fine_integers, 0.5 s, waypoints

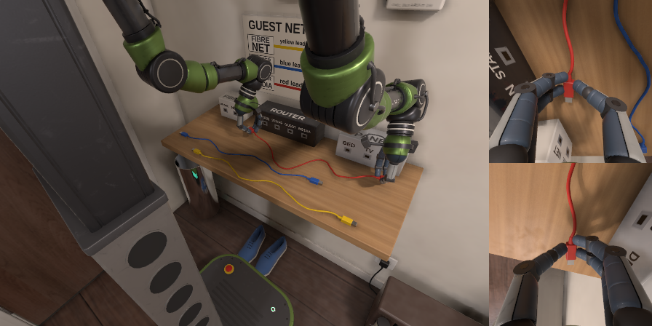R 488 -292 872, 2 3 -100, 88 48 4, 8, tips 0 -13 145, 12 12 146, -12 13 147. L 450 193 873, 11 -4 -99, -94 32 -12, 8, tips 0 12 144, 12 -12 146, -12 -15 147. Base. Camera -143 -390 1419, 51 56 -65, 68 -73 -9
48826,-29156,87190,15978,27023,628,822,0,-1277,14455,1152,1162,14623,-1152,1348,14735,45031,19330,87260,-17841,24951,-1460,797,0,1151,14423,1152,-1185,14615,-1152,-1527,14719,0,0,0

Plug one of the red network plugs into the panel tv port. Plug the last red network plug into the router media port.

49207,-25488,87487,7363,30584,1188,0,0,-10,13886,1151,172,14236,-1151,131,14308,46554,9547,87565,-10273,29642,-1229,0,0,-96,13864,1152,-243,14261,-1152,-297,14283,4,2,2
